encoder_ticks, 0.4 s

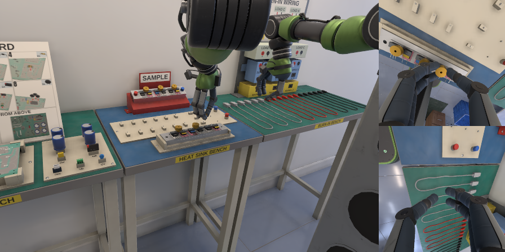R joints 4 -6 96 -7 -110 -9, 432 -263 119, 34 -4 -94, 94 10 33, 13, tips 0 -16 146, 12 15 147, -12 14 146. L joints -26 -1 83 31 -55 126, 433 -1 78, -1 1 -100, 38 -92 -2, 11, tips 0 16 145, 12 -13 146, -12 -13 147. Torso joints 829. Base. Camera -190 427 392, 77 -46 -43, -48 -87 7
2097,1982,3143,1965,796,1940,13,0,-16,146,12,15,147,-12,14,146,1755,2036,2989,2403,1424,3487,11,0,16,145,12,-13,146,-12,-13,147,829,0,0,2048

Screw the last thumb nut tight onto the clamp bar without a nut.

2097,1982,3143,1965,796,1940,14,0,-16,146,12,15,146,-12,15,146,1664,2015,3000,2177,1570,3897,0,0,8,142,12,-7,144,-12,-6,144,829,0,0,2048
